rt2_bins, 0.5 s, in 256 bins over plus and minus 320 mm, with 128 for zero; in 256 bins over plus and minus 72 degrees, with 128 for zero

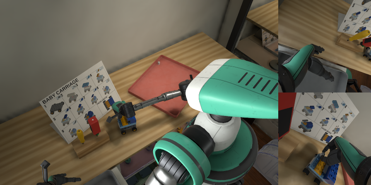R 510 82 101, 5 -4 -100, 98 -21 6, 3, tips 14 34 124, 16 59 125, 6 45 63, -10 43 56, -22 41 51. L 382 479 151, -20 -74 -64, -77 -29 57, 96, tips 15 12 123, 21 -106 124, 4 -106 125, -13 -107 122, -28 -104 102. Base. Camera -112 535 1225, 45 -45 -77, -71 -70 0

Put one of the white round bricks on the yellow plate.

0 128 128 127 130 128 128 255 128 128 128 128 128 128 128 128 128 128 128 128 128 128 128 128 128 128 128 128 128 0 128 128 128 128 128 128 128 128 128 128 128 128 128 128 128 128 128 128
